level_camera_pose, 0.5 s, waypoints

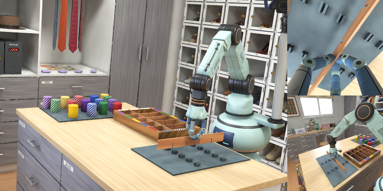R 278 512 1649, 0 100 0, 56 0 -83, 0, tips 0 -9 146, 5 4 145, -5 4 146. Base. Camera 601, 2 20 98, 100 -10 0
R569628662500600500556500417000t500500500i500500500m500500500 B500500500

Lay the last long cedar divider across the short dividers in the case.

R564621681501600499531499405033t500526482i470481473m530481471
